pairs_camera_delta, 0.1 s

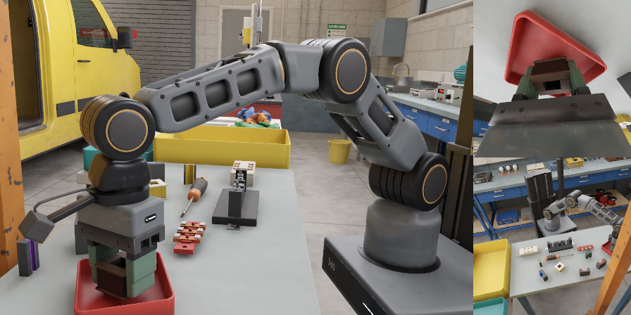R -142 147 524, -2 97 22, -85 -14 50, 49. Base. Camera 298, 4 -97 -22

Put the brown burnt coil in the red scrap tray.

position x=+0 y=+11 z=+2 rotation rx=-0.1 ry=+0.0 rz=+0.1 grip=-8 | base forward=+0 left=+0 turn_left=+0.0
